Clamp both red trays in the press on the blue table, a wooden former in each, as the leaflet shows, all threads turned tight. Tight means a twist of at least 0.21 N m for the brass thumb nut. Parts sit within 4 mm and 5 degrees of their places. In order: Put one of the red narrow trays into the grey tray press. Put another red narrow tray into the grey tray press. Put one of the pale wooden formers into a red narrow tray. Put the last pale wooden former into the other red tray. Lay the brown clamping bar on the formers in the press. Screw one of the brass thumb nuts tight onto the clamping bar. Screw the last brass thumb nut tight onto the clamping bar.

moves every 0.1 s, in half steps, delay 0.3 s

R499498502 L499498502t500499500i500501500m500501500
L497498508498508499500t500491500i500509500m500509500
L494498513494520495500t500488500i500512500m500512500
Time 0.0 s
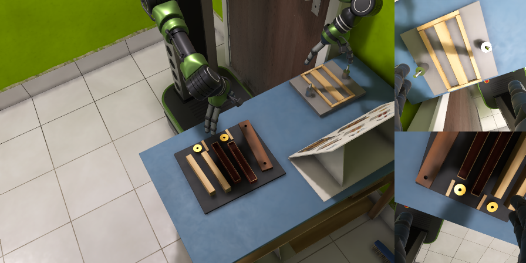C555 R493739424501600498445499417126t500425646i512574647m488574647e449664489 L589739478500600500400500498126t500575645i512426647m488426647e557662547

L490500523487536490500t500489500i500511500m500511500
L486500530481550485500t500489500i500511500m500511500
L485502539477560477500t500489500i500511500m500511500
L482504542474566472500t500489500i500511500m500511500
L481504544475568467500t500489500i500511500m500511500
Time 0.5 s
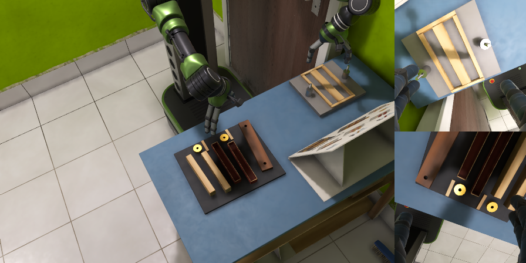C555 R493739424501600498445499417126t500425646i512574647m488574647e449664488 L588739481504600494401505514105t500562646i512440647m488440647e553665551

L481506544477570464500t500489500i500511500m500511500
L482506542484570462500t500489500i500511500m500511500
L484506543491572463500t500489500i500511500m500511500
L484504543500574464500t500489500i500512500m500512500
L483504545509574469500t500488500i500512500m500512500
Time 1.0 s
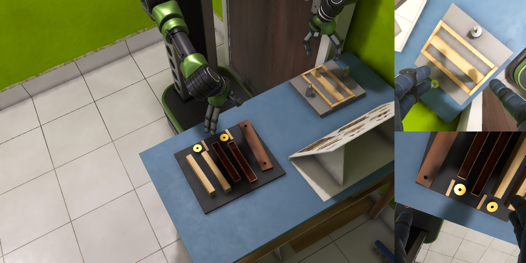C555 R493739424501600498445499417126t500425646i512574647m488574647e449664488 L585740488517594471422530555071t500545646i512456647m488456647e541674566

L483504545518574471500t500488500i500512500m500512500
L482504542523574475500t500491498i500507499m500507499
L482504542526576477500t500496500i500504500m500504500
L482506542529576482500t500492498i500506499m500506499
L485504542531574486500t500484495i500513497m500513497
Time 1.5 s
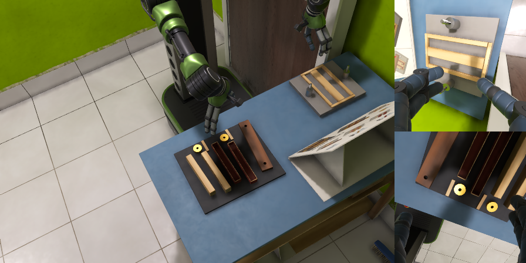C555 R493739424501600498445499417126t500425646i512574647m488574647e449663488 L582741497521592466468539586038t500528646i512472647m488472647e533678576

L485504542533574490500t500501500i500501500m500501500
L486504540532574492500i500497501m500497501
L485504539531572494500
L487504536525566494500
L488504531519554495500
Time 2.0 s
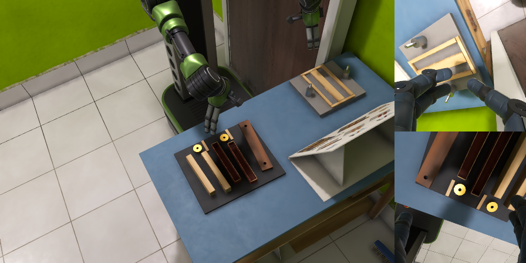C555 R493739424501600498445499417126t500425646i512574647m488574647e449663488 L579742505514596476521520596027t500522644i512478646m488478646e530678579

L491504521512538497500
hold
L498500506
hold
hold
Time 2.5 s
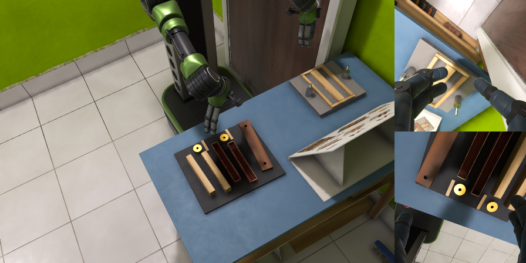C555 R493739424501600498445499417126t500425646i512574647m488574647e449663488 L577743511510598485554507584034t500527645i512475647m488475647e528679583

hold
hold
hold
L498498503
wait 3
B501499499
B504495492
B511487479
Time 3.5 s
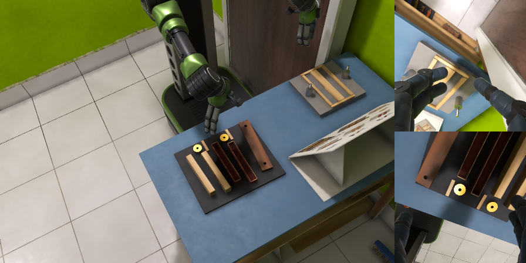C555 R493739424501600498445499417126t500425646i512574647m488574647e449663488 L577743511510598485555507584034t500527645i512475647m488475647e527679584

B519477464
B525468452
B530460441
B534454432
B537450426
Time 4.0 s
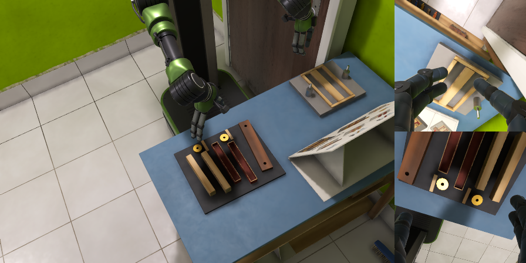C555 R474738413501600497437498422126t500425646i512574647m488574647e436663479 L567743492508598484562508578034t500527645i512475647m488475647e523679568

B538449424
B537449424
B535452428
B533456434
B529462442
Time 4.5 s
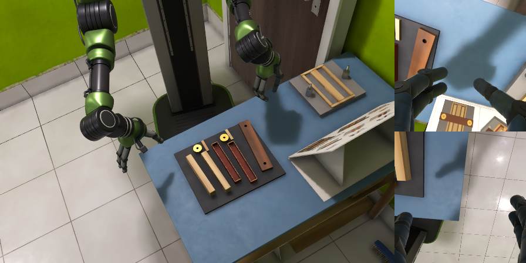C555 R414739387500600498419499441126t500425646i512574647m488574647e396664463 L524743439504598483580507559034t500527645i512475647m488475647e503679525

B524469453
B517478467
L507498505498502502500 B510488481
hold
hold
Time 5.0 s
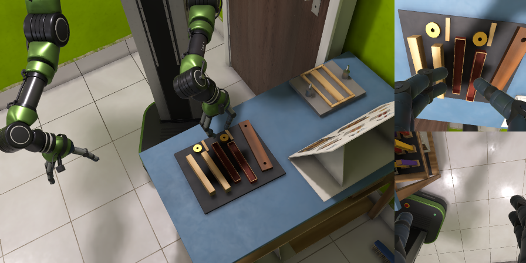C555 R367739380501600498409500458126t500425646i512574647m488574647e365664459 L485743410501598482590506543034t500527645i512475647m488475647e482679499

hold
hold
hold
L494500497
hold
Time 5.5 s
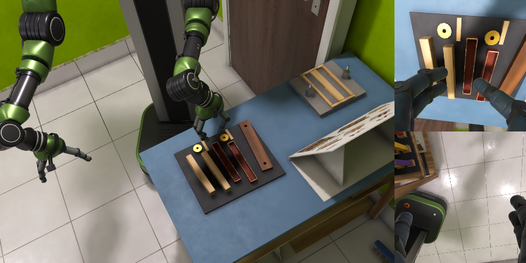C555 R366738381500600497409499459126t500425646i512574647m488574647e363663458 L484743409500598481591508541034t500527645i512475647m488475647e480679498

hold
hold
hold
hold
hold
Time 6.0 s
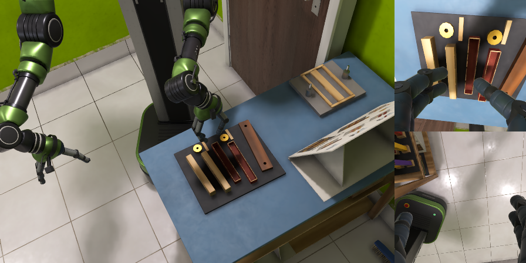C555 R365739380500600498409499459126t500425646i512574647m488574647e363663458 L483743409500598481591508541034t500527645i512475647m488475647e480679497

hold
R500502502 L500502502
R500514504e500514498 L500514502e500516498
R502530504e500530498 L502530504e500532498
R502542504e500544498 L502542502e500546498
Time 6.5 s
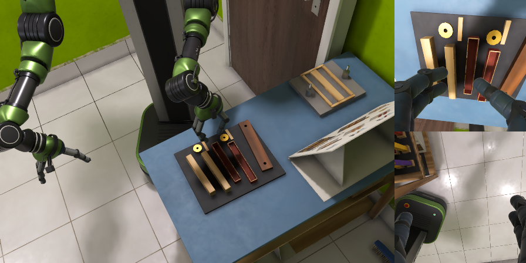C555 R365739380500600498409499459126t500425646i512574647m488574647e363663458 L483743409500598481591508541034t500527645i512475647m488475647e480679497

R500538502e500540496 L500540502e500542496
R500524500e500526496 Le500528496
hold
hold
hold
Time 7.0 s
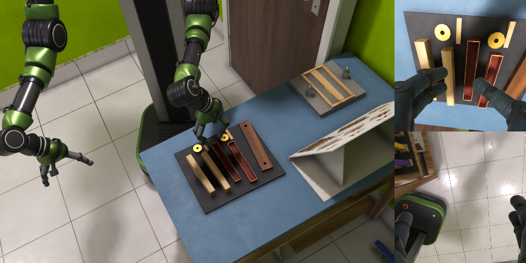C555 R365746380500600498409499459126t500425646i512574647m488574647e363670458 L483750409500598481591508541034t500527645i512475647m488475647e480686497

hold
hold
hold
L510520505500498500500
L519542512500494500500
L523556514500492500500
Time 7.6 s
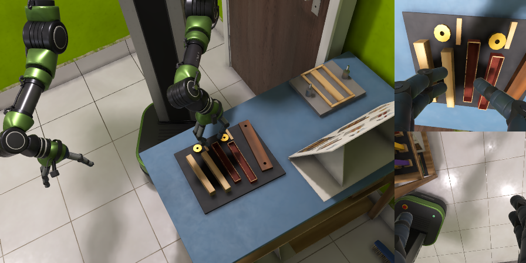C555 R365746380500600498409499459126t500425646i512574647m488574647e363671458 L483750409500598481591508541034t500527645i512475647m488475647e480686497

L523556514500492500500
L515538510
hold
hold
hold
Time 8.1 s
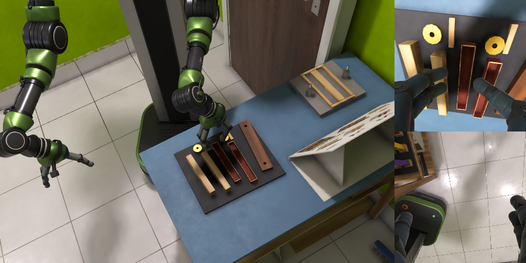C555 R365746380500600498409499459126t500425646i512574647m488574647e363671458 L487759411501598482589507544034t500527645i512475647m488475647e481686498

hold
L500518502512500501500i500501500m500501500
L502534502524500500500t500497499i500503499m500503499
L502546500530500501500t500498500i500501500m500501500
L502548500530500501500t500497499i500503499m500503499
L500544500520500502500t500494499i500506499m500506499
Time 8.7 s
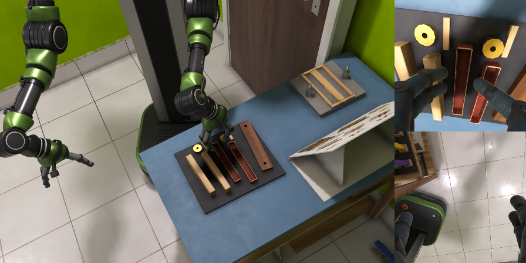C555 R365746380500600498409499459126t500425646i512574647m488574647e363671458 L487762411501599484589506545034t500527645i512475647m488475647e480686494

L500536502t500500501i500499500m500499500
L500522504
L498510502
hold
Lt500501500m500498501
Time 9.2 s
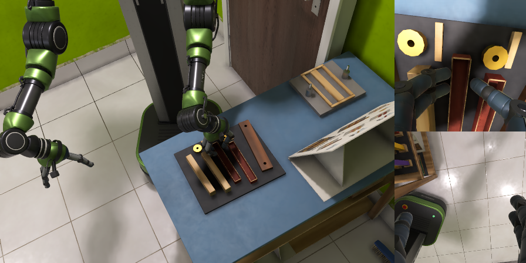C555 R365746380500600498409499459126t500425646i512574647m488574647e363671458 L487771411500600500589500545026t500522645i512479646m488479646e479684484

hold
Lt500495500i500504501m500503501
Li500504500m500505500
Lt500495500i500505500m500506500
Lt500495500i500506500m500506500
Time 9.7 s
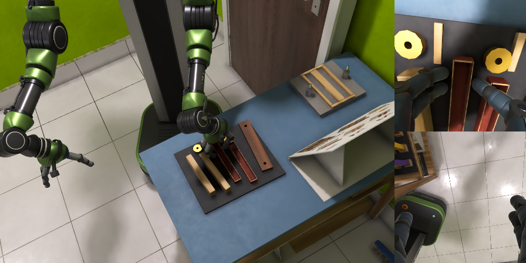C555 R365746380500600498409499459126t500425646i512574647m488574647e363671458 L487772411500600500589500545032t500525646i512476646m488476647e479684483

Lt500499500m500506500
Lt500497499i500501499m500503499
L500500502t500493497i500504498m500505498
Lt500488495i500506497m500507496
Lt500488495i500508497m500508496
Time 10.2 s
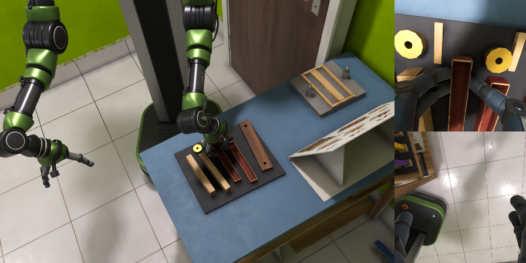C555 R365746380500600498409499459126t500425646i512574647m488574647e363671458 L487772411500600500589500545022t500520646i512481647m488481648e479684483

Lt500489496m500509497
Lt500490497
hold
hold
L502476504
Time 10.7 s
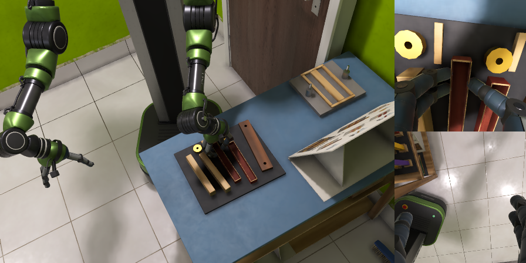C555 R365746380500600498409499459126t500425646i512574647m488574647e363671458 L487772411500600500589500545020t500518645i512481646m488481646e479684483

L509456509
L531438527
L558434546
L583444569
L600460583
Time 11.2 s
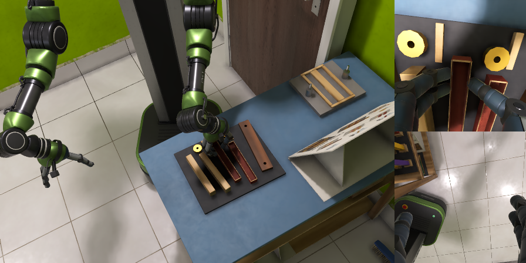C555 R365746380500600498409499459126t500425646i512574647m488574647e363671458 L488768412500600500589500545020t500518645i512481646m488481647e480685487

L611474590
L613482592500500500500
L613484592
L613484592
L613484592
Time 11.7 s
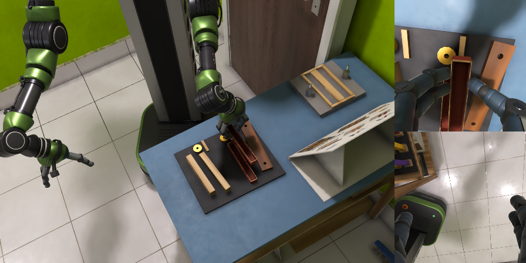C555 R365746380500600498409499459126t500425646i512574647m488574647e363671458 L506759425499600500589501545020t500518645i512481646m488481647e482687504

L613484592
L613486592
L613486592
L615486592498500498500
L615486592
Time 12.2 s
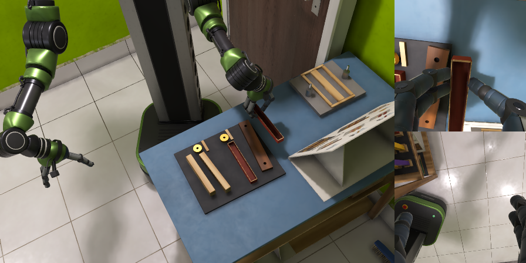C555 R365746380500600498409499459126t500425646i512574647m488574647e363671458 L529756443499600499589501545020t500518645i512481646m488481647e477686513

L615486594
L615486594
L615486592
L615486592500502498500
L615488592
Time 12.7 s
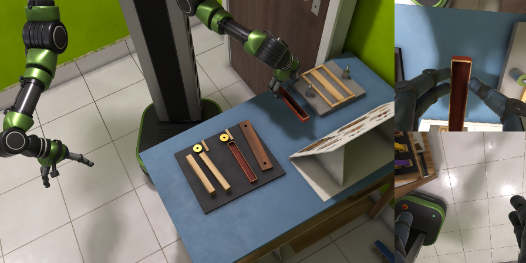C555 R365746380500600498409499459126t500425646i512574647m488574647e363671458 L553753461498600498589502545020t500518645i512481646m488481647e474686511

L615490592
L615500592
L611516590500500500500
L600542581
L584564567
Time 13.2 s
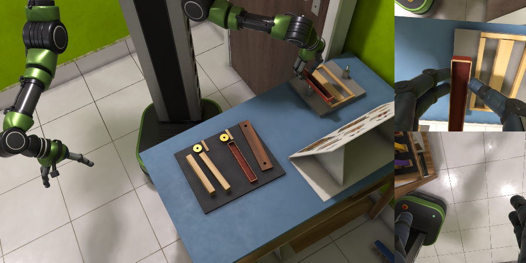C555 R365746380500600498409499459126t500425646i512574647m488574647e363671458 L576751479498600498589502545020t500518645i512481646m488481647e483687504

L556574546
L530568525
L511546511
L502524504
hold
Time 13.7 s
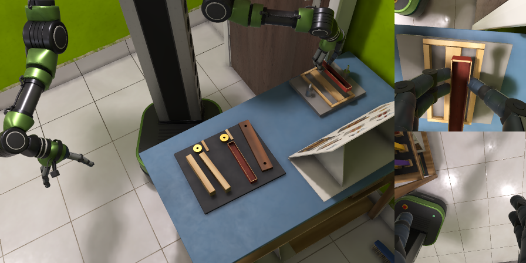C555 R366746380500600498409499459126t500425646i512574647m488574647e363671458 L594761493498600498589503545020t500518645i512481646m488481647e497685502

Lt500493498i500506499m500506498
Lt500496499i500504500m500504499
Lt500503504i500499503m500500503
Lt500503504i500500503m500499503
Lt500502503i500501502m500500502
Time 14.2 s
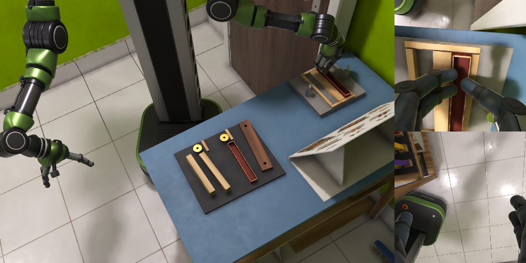C555 R366746380500600498409499459126t500425646i512574647m488574647e363671458 L595765493498600498589502545001t500508642i512489644m488490644e498685502

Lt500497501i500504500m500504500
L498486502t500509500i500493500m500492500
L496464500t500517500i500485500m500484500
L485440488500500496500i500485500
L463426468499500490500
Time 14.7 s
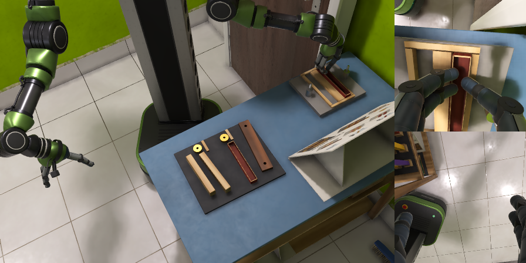C555 R366746380500600498409499459126t500425646i512574647m488574647e363671458 L595765493498600498590502545001t500509646i512490647m488491647e498685502

L437428445498500484500
L415446425495500475500
L403468411491500469500
L397490407487502467500
L397502405483502468500
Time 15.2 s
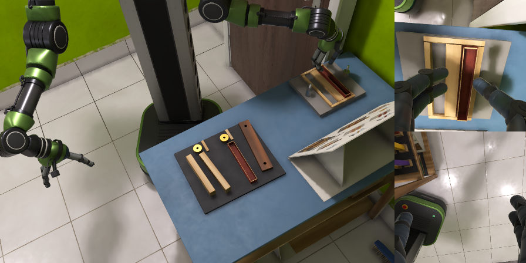C555 R366746380500600498409499459126t500425646i512574647m488574647e363671458 L589754488505600498589497545034t500526645i512475647m488475647e485687504

L397508405481502472500
L397512405480502478500
L399512405479504486500
L399514405481504494500
L401512405482504502500
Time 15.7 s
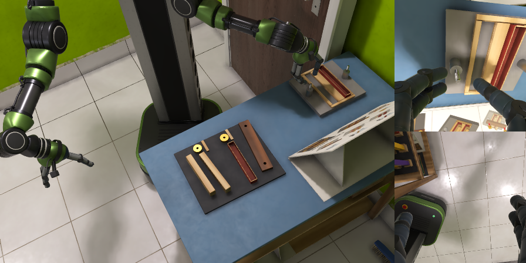C555 R365746380500600498409499459126t500425646i512574647m488574647e363671458 L568752468526596489587482545034t500526645i512475647m488475647e467685515

L401514405485504508500
L401514405487504513500
L401514403488504515500
L401512403492506519500
L402512401496506524500
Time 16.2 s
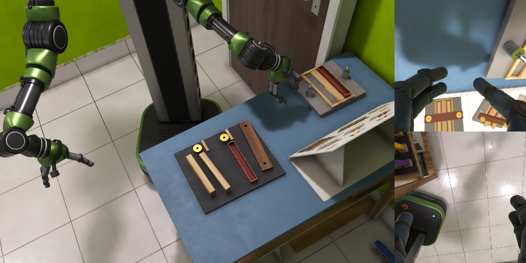C555 R365746380500600498409499459126t500425646i512574647m488574647e363671458 L548754449528593477588485545034t500526645i512475647m488475647e470684523

L402512401502504524500
L402510401505504525500
L402510401508504523500
L402510401510504519500
L405510404510502515500
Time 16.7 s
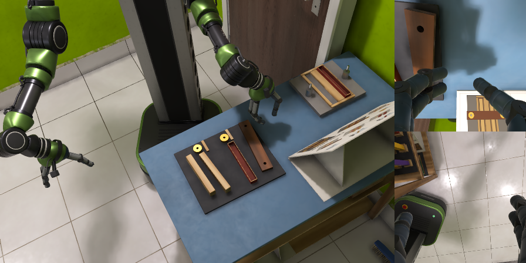C555 R365746380500600498409499459126t500425646i512574647m488574647e363671458 L528757429516595473590497543034t500526645i512475647m488475647e478686516

L414510415511502511500
L431510432
L452510455506502505500
L474506477
hold
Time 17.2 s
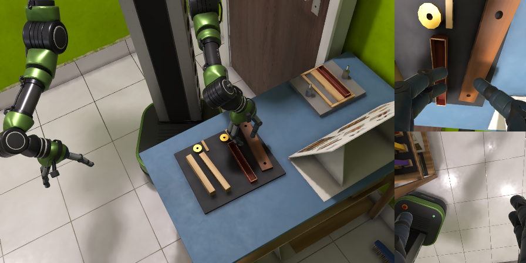C555 R365746380500600498409499459126t500425646i512574647m488574647e363671458 L508759411506598480591503542034t500526645i512475647m488475647e482686498

hold
hold
L500516498512498503500
L500534496523498506500
L503546494529498507500
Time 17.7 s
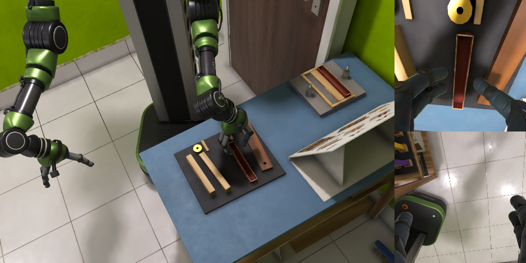C555 R365746380500600498409499459126t500425646i512574647m488574647e363671458 L504761406504598482591504541034t500526645i512475647m488475647e482686494

L502546496529500507500t500496500i500504500m500504500
L502542498519500506500t500495500i500505500m500505500
L500534502t500495500i500505500m500505500
L500522504t500495500i500505500m500505500
Lt500495500i500505500m500505500
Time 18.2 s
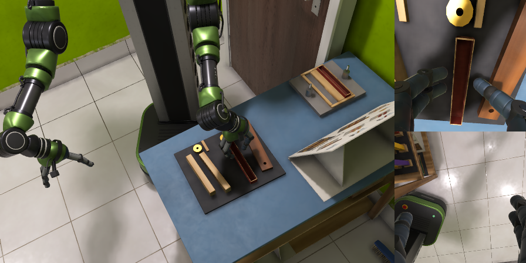C555 R365746380500600498409499459126t500425646i512574647m488574647e363671458 L504768406501600497591501543031t500525645i512476647m488476647e483684481

L500502502t500495500i500505500m500505500
Lt500498499i500502499m500502499
Lt500494497i500505498m500504498
Lt500490496i500508497m500507497
Lt500489496m500508497
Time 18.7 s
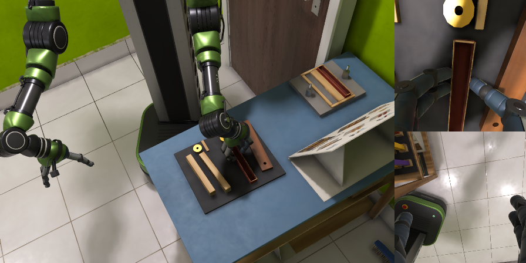C555 R365746380500600498409499459126t500425646i512574647m488574647e363671458 L504771406500600500591501543021t500520646i512481647m488481647e483683479

hold
L504488504
L507470509
L525454527i500508497
L551446552
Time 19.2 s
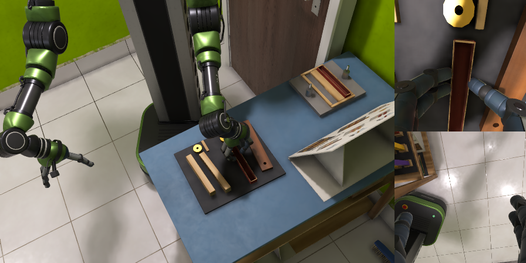C555 R365746380500600498409499459126t500425646i512574647m488574647e363671458 L504772406499600500591501543020t500519645i512482646m488482646e483683479

L575448576
L591454592500498500500
L598458599
L602460601500498500500
L602460601
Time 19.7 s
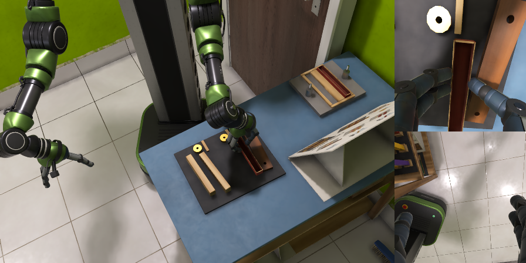C555 R365746380500600498409499459126t500425646i512574647m488574647e363671458 L512763414499600500590501543020t500519645i512482646m488482646e484686492

L602460603
L602462603
L602462603
L602462603500498500500
L602460603
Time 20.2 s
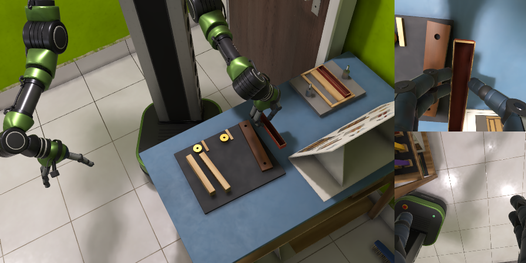C555 R365746380500600498409499459126t500425646i512574647m488574647e363671458 L533755434498600499590502543020t500519645i512482646m488482646e481687505

L602462603
L604466603
L606476603500498498500
L606486603
L606504603
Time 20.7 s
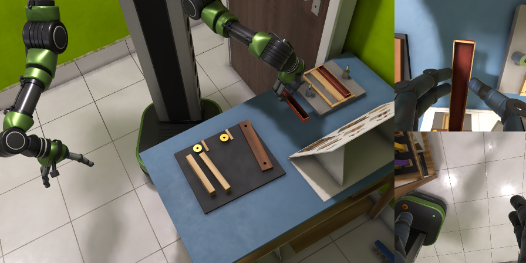C555 R365746380500600498409499459126t500425646i512574647m488574647e363671458 L554747454497600499590503544020t500519645i512482646m488482646e479687507

L602526601
L589554590
L571582572
L549594549
L527590527
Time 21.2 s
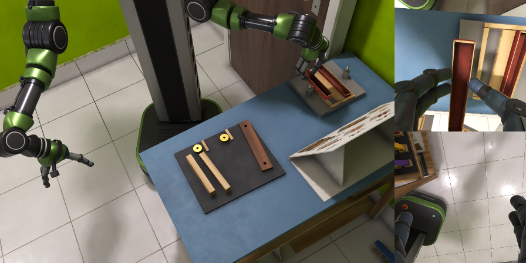C555 R365746380500600498409499459126t500425646i512574647m488574647e363671458 L576747474497600498589503545020t500519645i512482646m488482646e485687503

L511568513
L504540504
L500516502
hold
hold
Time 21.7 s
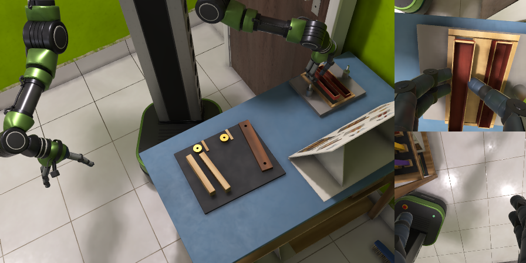C555 R366746380500600498409499459126t500425646i512574647m488574647e363671458 L584764482498600499589503545020t500519645i512482646m488482646e491686502

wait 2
L500502502498498500500
L498504502498498502500
L498508502
L498512502
L500514502
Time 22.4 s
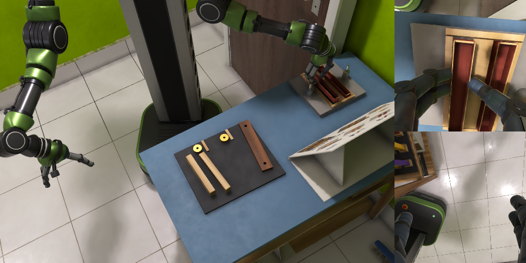C555 R366746380500600498409499459126t500425646i512574647m488574647e363671458 L584765482498600498589502545020t500519645i512482646m488482646e491686502

L500514502
L500512502
L498514502
L500510502
L498508502
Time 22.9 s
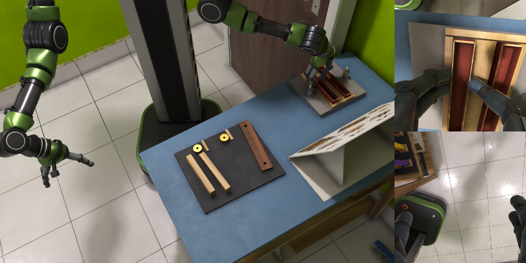C555 R366746380500600498409499459126t500425646i512574647m488574647e363671458 L584768482497600498589503546020t500519645i512482646m488482646e492686501

L498498502
Lt500492498i500509497m500509497
hold
hold
hold
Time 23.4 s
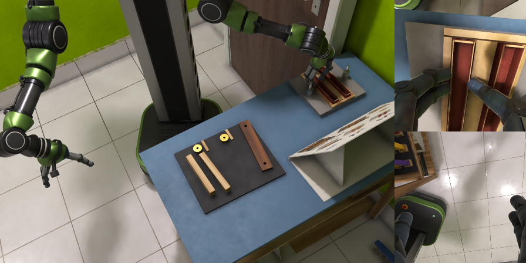C555 R365746380500600498409499459126t500425646i512574647m488574647e363671458 L584769482498600498589503546020t500518644i512481646m488481646e492686501

hold
L500500502t500495499i500505499m500505499
Lt500499500i500501500m500501500
Lt500501500i500499500m500499500
Lt500503500i500497500m500497500
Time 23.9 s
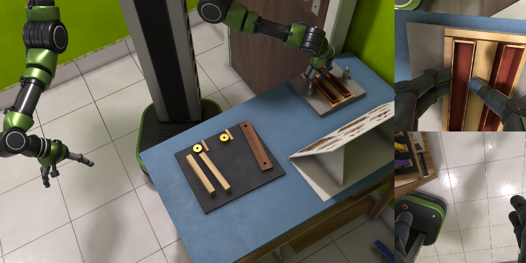C555 R365746380500600498409499459126t500425646i512574647m488574647e363671458 L584768482497600498589503546020t500519645i512482646m488482646e492686501

Lt500504500i500496500m500496500
Lt500504500
Lt500505500
hold
Lt500504500
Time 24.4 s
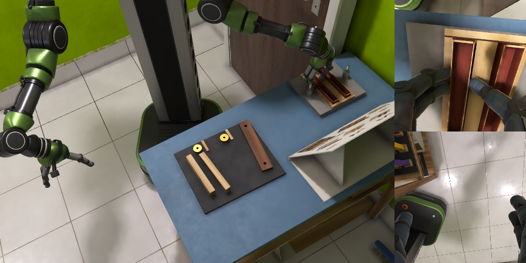C555 R365746380500600498409499459126t500425646i512574647m488574647e363671458 L584768482497600498589503546026t500521644i512477647m488477647e492686501

Lt500503501
Lt500503501
hold
L500486502t500502501
L498462500t500501501
L492430495
L477404486500498498500t500499500
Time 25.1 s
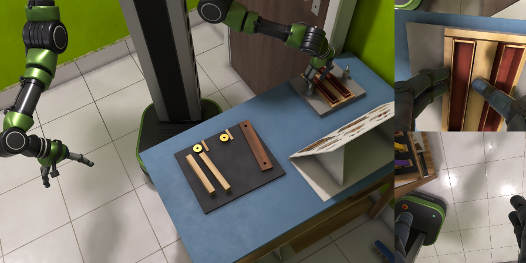C555 R365746380500600498409499459126t500425646i512574647m488574647e363671458 L584768482497600498589503546032t500525645i512476647m488476647e492686501

L457392471498498496500i500499500m500499500
L435398453499498492500
L414416437497498490500
L399440425495498485500
L390462418491498485500
